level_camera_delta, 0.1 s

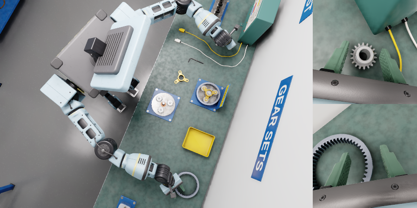R 109 1195 -292, 43 67 -60, -80 -2 -60, 53. L 469 1206 621, 55 77 33, 50 2 -87, 54. Base. Camera 2103, -1 98 17, 100 1 0

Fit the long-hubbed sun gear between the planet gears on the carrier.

L500500500500500500460 B500500500
